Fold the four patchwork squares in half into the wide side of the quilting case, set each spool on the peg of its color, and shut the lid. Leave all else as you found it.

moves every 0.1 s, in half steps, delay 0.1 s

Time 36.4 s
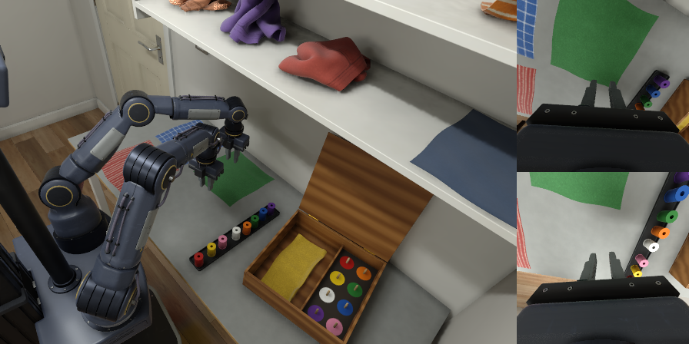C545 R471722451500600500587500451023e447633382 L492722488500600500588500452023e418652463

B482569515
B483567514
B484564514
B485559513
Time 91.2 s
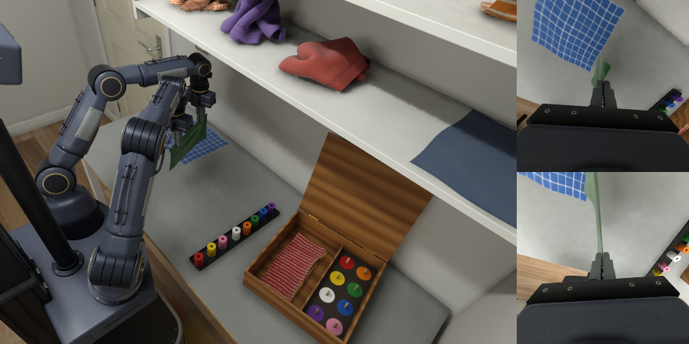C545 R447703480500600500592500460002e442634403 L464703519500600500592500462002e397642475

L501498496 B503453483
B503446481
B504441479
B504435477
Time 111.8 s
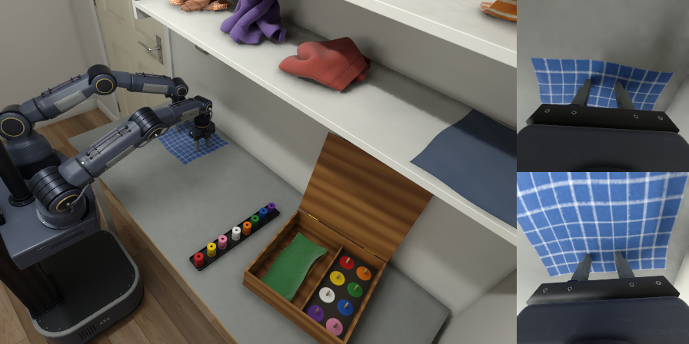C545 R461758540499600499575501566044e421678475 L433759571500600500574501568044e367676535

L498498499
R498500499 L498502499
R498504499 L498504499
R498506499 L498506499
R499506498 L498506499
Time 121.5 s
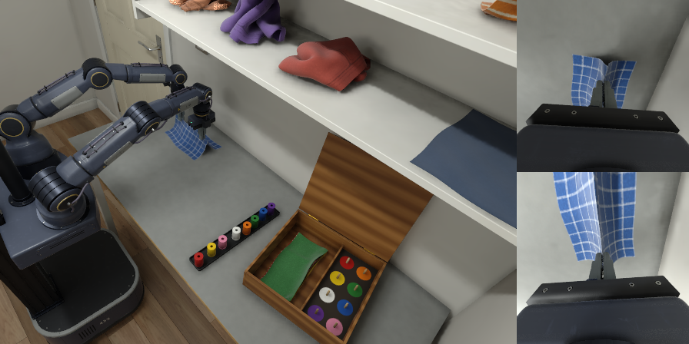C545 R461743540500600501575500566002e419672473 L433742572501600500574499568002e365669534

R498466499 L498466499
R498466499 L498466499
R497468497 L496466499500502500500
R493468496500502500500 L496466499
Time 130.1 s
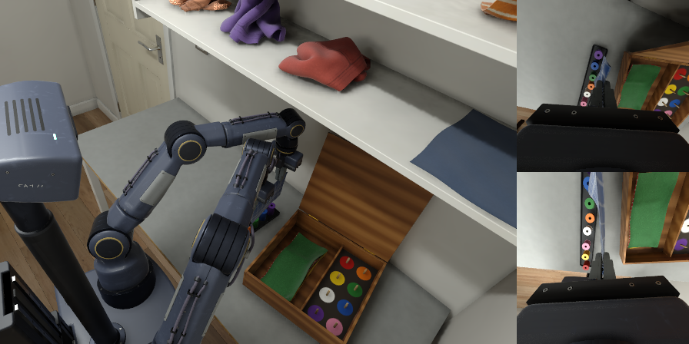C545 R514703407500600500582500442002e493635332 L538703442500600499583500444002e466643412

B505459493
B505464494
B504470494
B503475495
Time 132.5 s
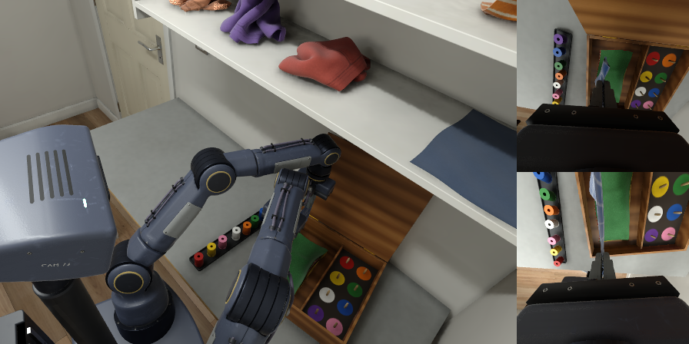C545 R532703383500600500580499440002e509635309 L558703417500600499581499441002e484643389

R494510502 L492510502
R491514505 L491514505
R489520505 L491520505
R489526505 L492524507
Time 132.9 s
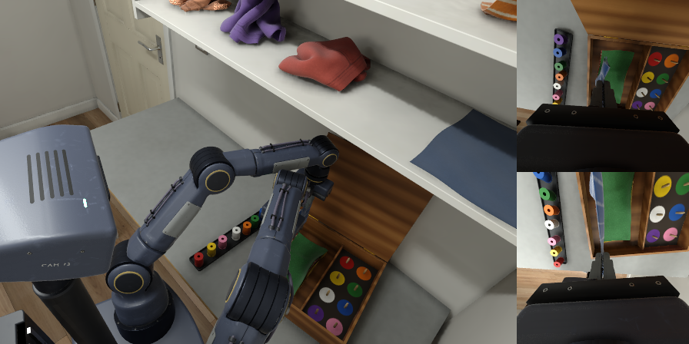C545 R531705384500600500580499440002e509636309 L556705418500600499581499441002e483643389

R491530505 L490528507
R491532505 L492530507
R493532504 L493532504
R494532502 L494532502
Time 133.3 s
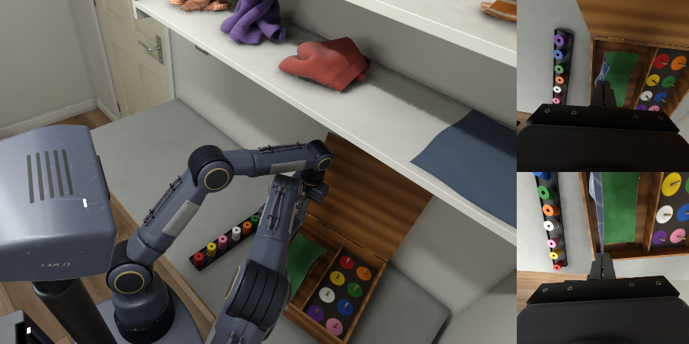C545 R529711386500600499580499440002e509637311 L555711419500600499581499441002e482643391

R496532501 L496532501
R498532501 L496530501
R499532498 L498530501
R499530498 L499530498
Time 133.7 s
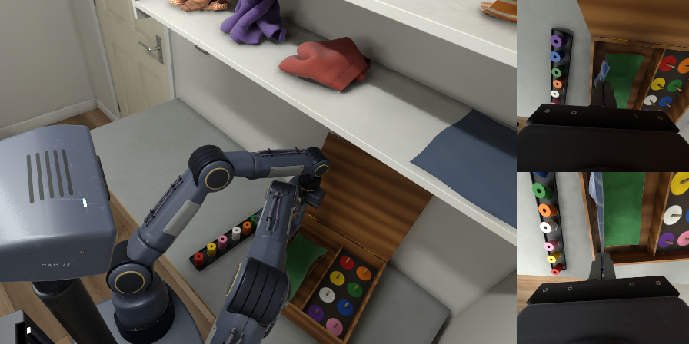C545 R529718387500600499580499440002e509639314 L554718420500600499581499441002e483644392

R499530496 L501532496
R501532496 L503532495
R508530491 L506530492
R513528488 L513526488
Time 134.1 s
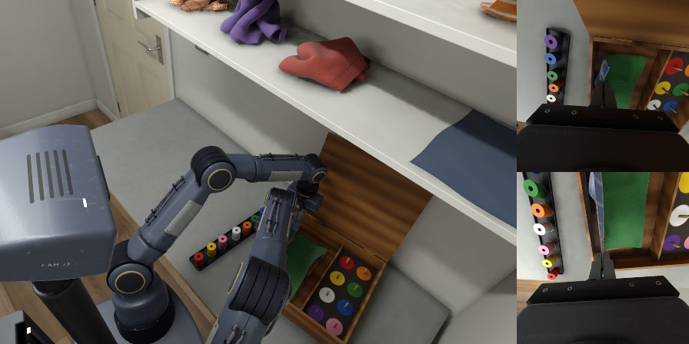C545 R529725386500600499580499440002e510640315 L554725420500600499581499441002e484645392

R516524483 L516524485
R518520482502500501500 L520520482502500501500
R522518481503500503500 L522516481503500503500
R523516479504500505500 L523516479503500503500
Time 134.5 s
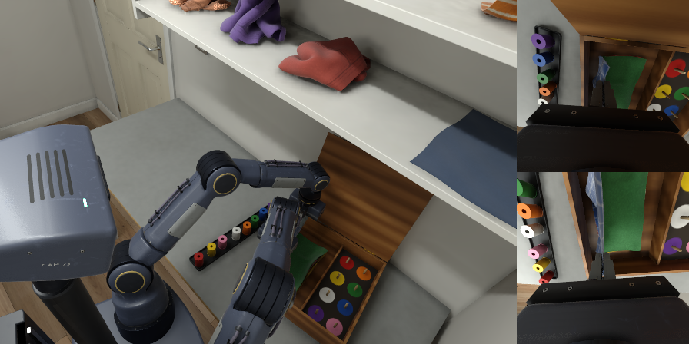C545 R532731384500600500580500440002e513641314 L558731418500600499581500441002e488648392

R523518479504500505500 L523518481506500505500
R522516481506500507500 L522518481506500507500
R522518481506500507500 L521518479506500507500
R521520479507500508500 L522518481507500508500
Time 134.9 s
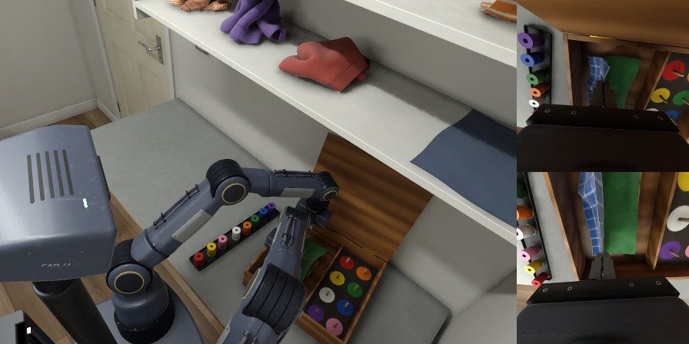C545 R537735380496600503580505440002e517641311 L563735414496600503581505441002e494653389

R520520482507500508500 L520520484507500508500
R520520482507500508500 L520520484507500508500
R520520482507500508500 L518522482507500508500
R520522482507500508500 L518522482509500508500
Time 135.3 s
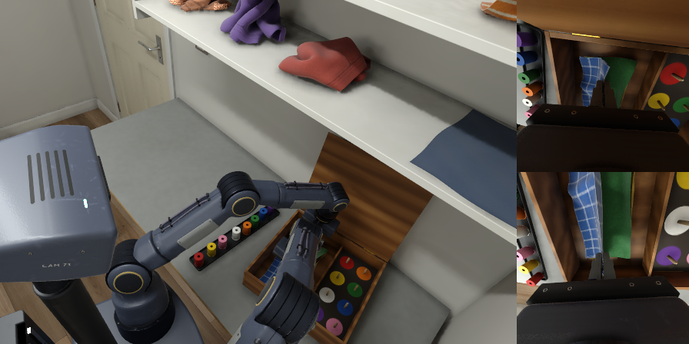C545 R542739377490599508579512440002e523643308 L567739411490599507580512442002e501659385

R520524482507500508500 L518524484509500508500
R518524484507500508500 L518522484506500507500
R516522485506500507500 L518522484504500507500
R516522485504500507500 L516522485504500507500
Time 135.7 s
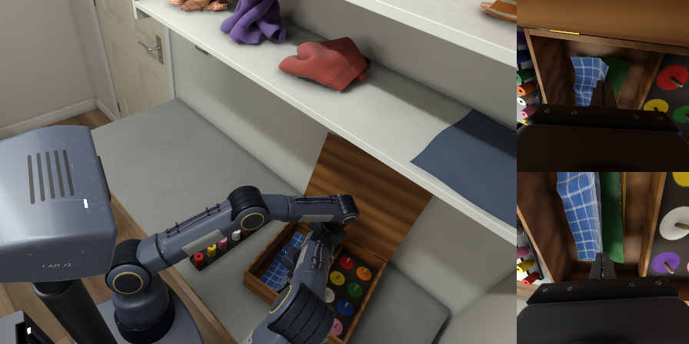C545 R546744373484598512578520441002e529645305 L571744407484598512579520442002e507668381

R514522485504500505500 L515524487504500505500
R515522487 L513522488503500503500
R510518491502500501500 L510518491
R506514492 L506514492
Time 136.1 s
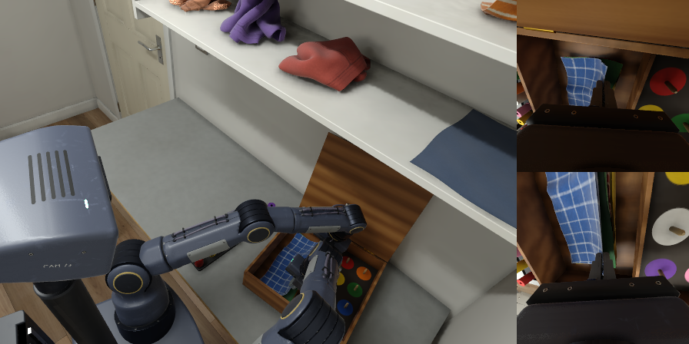C545 R550749371481597515578525442002e534648303 L575749404480597514578525443002e512677378

R503510495 L503510495
R501506496
L499500498
hold
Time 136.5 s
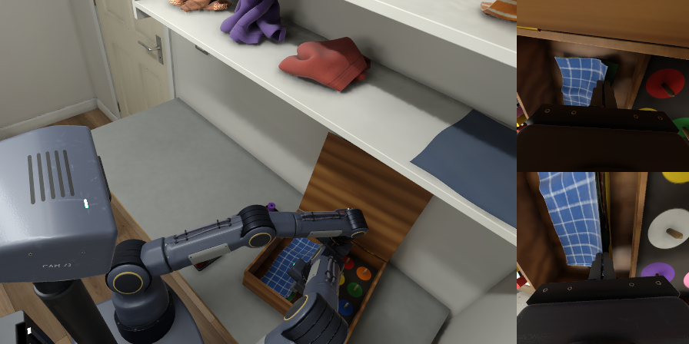C545 R551752370480597515577525442002e535649302 L577752403479597514578525443002e513681378

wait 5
R498498501
hold
hold
hold
hold
R499500498500500500521 L498500499502500499521
hold
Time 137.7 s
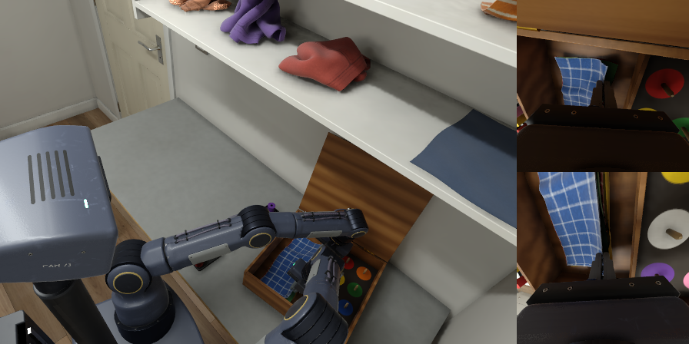C545 R551751370480597515577525442002e535649303 L577752403479597514578525443002e513681378

hold
hold
hold
hold
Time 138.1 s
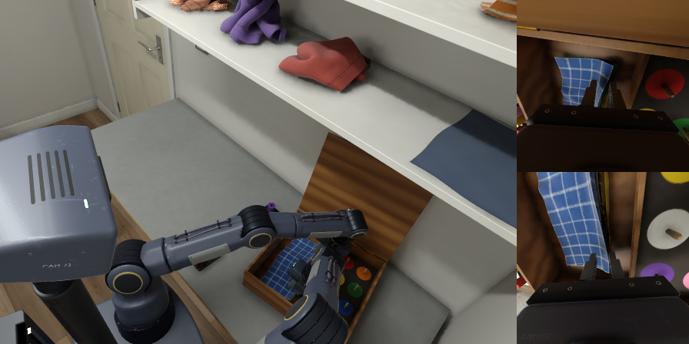C545 R551752370480597515577525442023e535650303 L577752403480597515578525443023e513681377

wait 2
R501498498 L499498498498500499500
R507498494497500497500 L506498492497500497500
R510498491494500495500 L509498489496500495500
R510498491496500493500 L509498489496502495500
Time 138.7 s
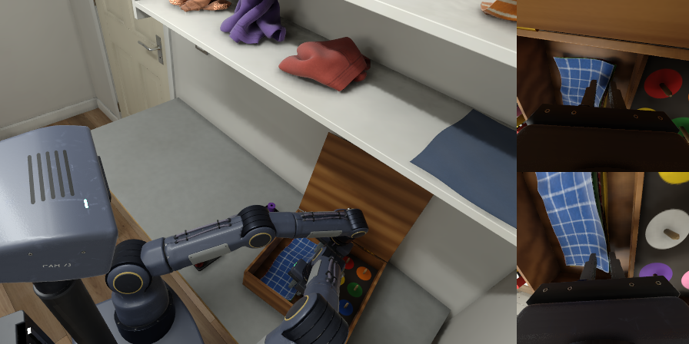C545 R552752369481597515578524442023e535650303 L577752403481597514579524443023e513681378

R509498489496500493500 L508496491496500493500
R508496491496500493500 L506496492496500493500
R507492494496500495500 L505492494496500493500
R505488494496500495500 L505488494494500495500
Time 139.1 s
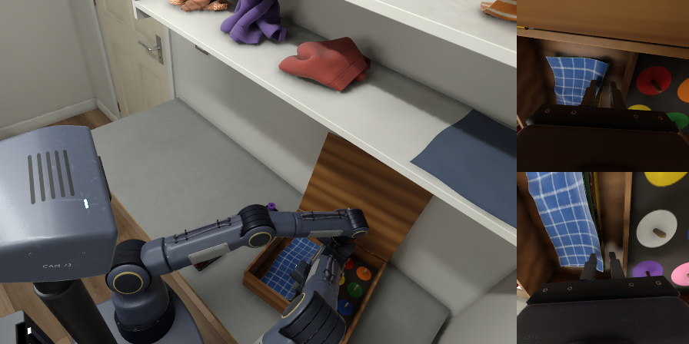C545 R554751367485598511579519441023e534649303 L580751401485598511579519442023e513680378

R503482495494500493500 L503482495494500495500
R499480498494500493500 L499480496496500495500
R496474501496500493500 L496472499496500493500
R496466501493500492500 L494466502493500492500
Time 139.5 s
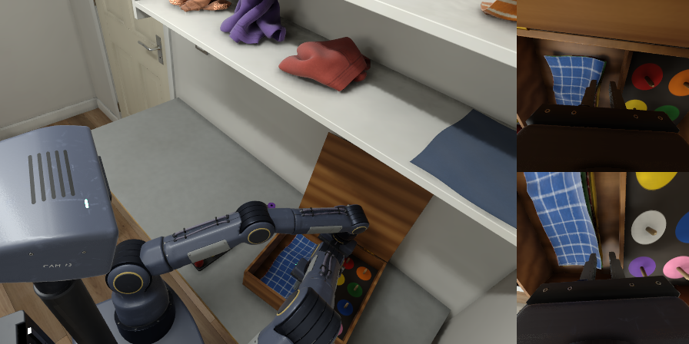C545 R555748367489599508579513441023e531647304 L581748400488599508580514442023e512677379

R494456502493500492500 L493456504493500490500
R491450505493500492500 L491450505493500492500
R487446506496500493500 L487444504496500493500
R484444509496500495500 L481444508496500495500
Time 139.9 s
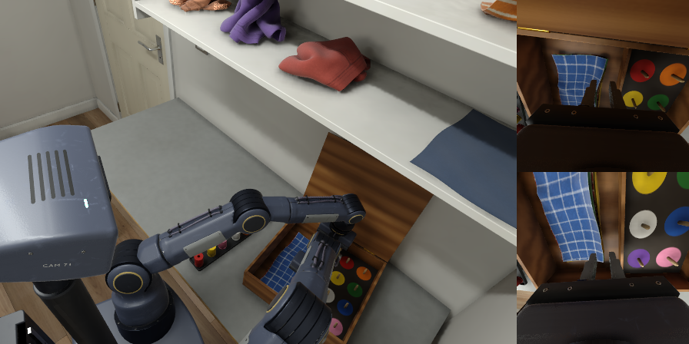C545 R554740367495600504580506440023e526643304 L580740401495600503581506441023e507668381

R479444508496500495500 L478444511496500495500
R476448511 L474448512497500497500
R476454511497500497500 L474454512497500497500
R478464511497500497500 L478462511
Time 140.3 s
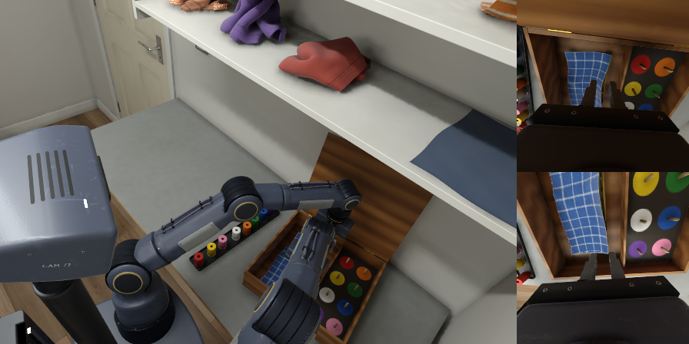C545 R550729370499600502580502440023e521638303 L576729403498600501581502441023e501659383

R482472509 L482470509498500499500
R485480506 L487480504499500498500
R490488503 L490488503499500498500
L496494499
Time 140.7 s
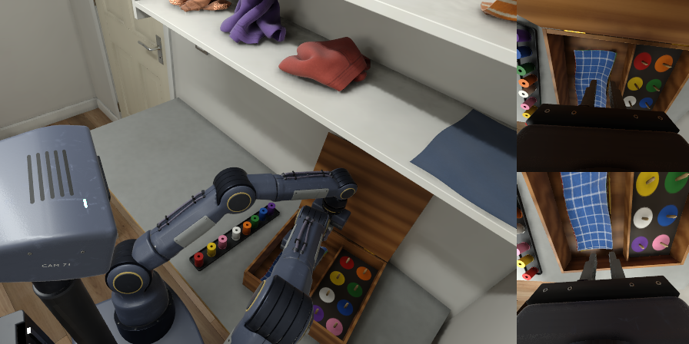C545 R547723372500600500580500440023e517637304 L572723405500600499581499441023e497654385

hold
R499498498499500498500
hold
R498498499
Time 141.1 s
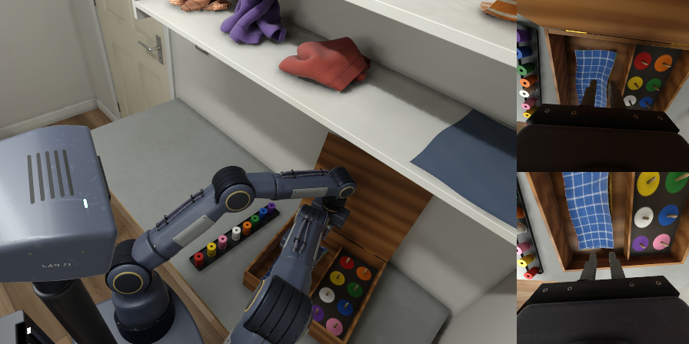C545 R546722372500600500580500440023e517637304 L572722406500600499581499441023e496654385

B500501503
R498500499 B500504512
B501509526
B501513540
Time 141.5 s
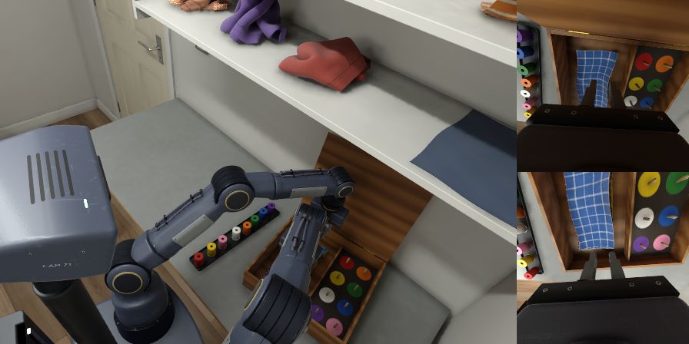C545 R545722373501600500581499441023e517637305 L570722407500600499581499442023e495654386

B501517553
B501521563
L496498499 B501523570
B501524574
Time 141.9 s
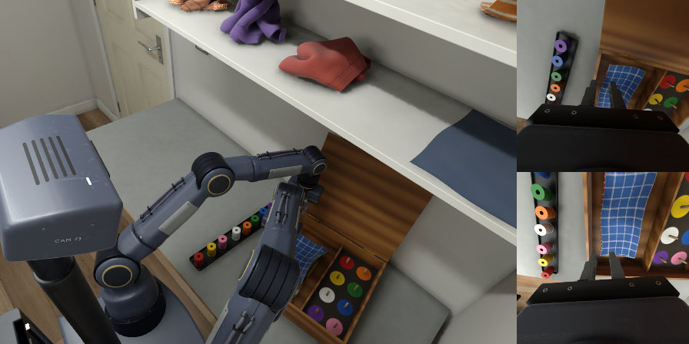C545 R532722394501600500588499453023e513637322 L552722431500600499589499454023e480654399

B501525577
B501525576
B501524572
B501522566
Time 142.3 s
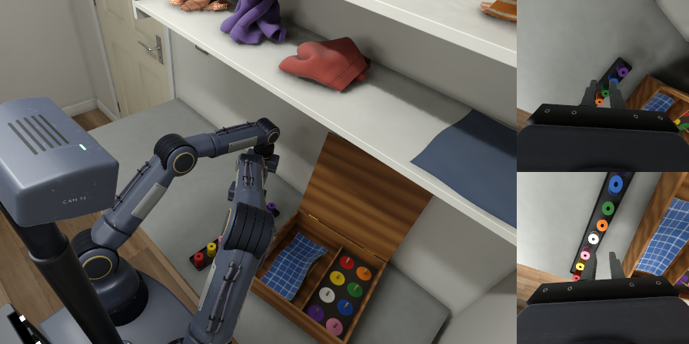C545 R505722420501600500596499474023e503637346 L517722461501600499597499475023e454654414

B501519557
B501515547
B501511533
B501507520
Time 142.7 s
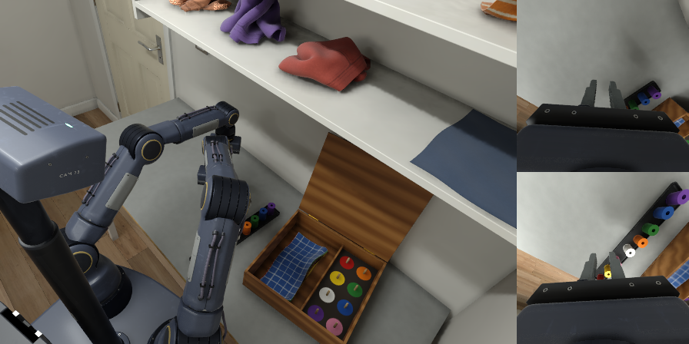C545 R481722436501600500600499490023e492637363 L486722478501600499600499492023e432653421

hold
hold
hold
hold
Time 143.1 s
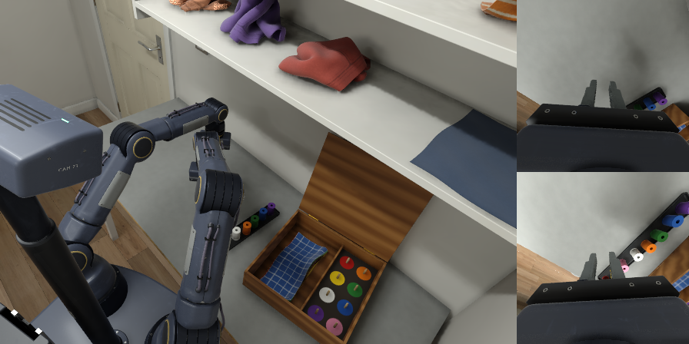C545 R477722439501600500600499494023e489637366 L479722481501600499600499495023e428654422

hold
R503498497500502500521 L494498495
R509498495 L487496491500502500500
R516498491500506500500 L475490486500504500500
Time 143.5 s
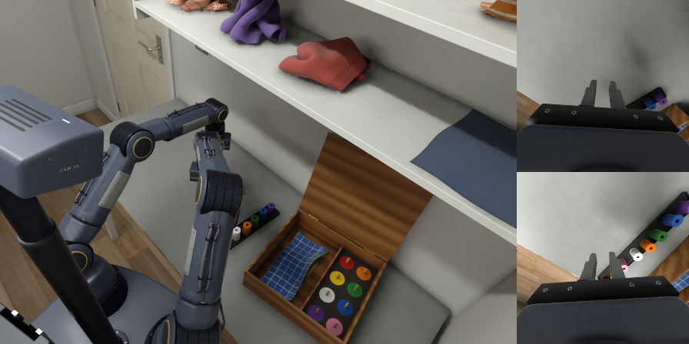C545 R477722439501600500600499493023e489637366 L479722481501600499600499495023e427653422

R522500489500508500500 L463488480500508500500
R531500487500510500500 L448484473500510500500
R540500486500514500500 L437482469500510500500
R544500485500516500500 L425478464500512500500
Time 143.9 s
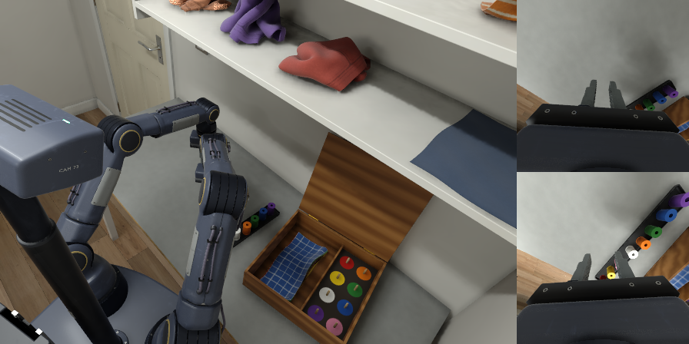C545 R483723437501600500599499487044e491636364 L470720477501600499599499489023e421646419

R543504483500518500500 L418476462500514500500
R545508483500518500500 L415476460501514502500
R545512483500518500500 L415476460501514502500
R545518483500518500500 L417476460500514500500
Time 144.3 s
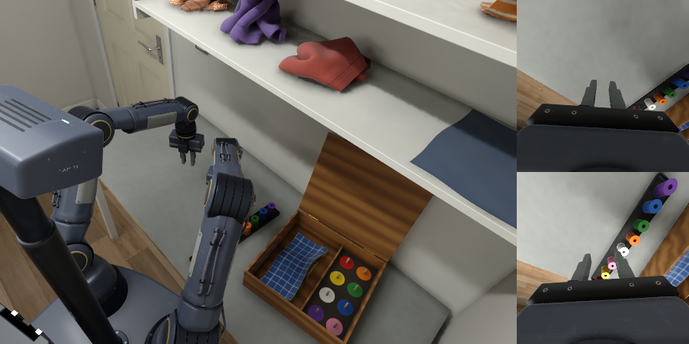C545 R492724434501600500597499475044e495635362 L454716469501600500598499480023e407635412

R545522485502518499500 L416476462500514500500
R545524483500518500500 L416478462501516502500
R545522485500518500500 L418478462501516502500
R544522485500518500500 L420478461498514501500
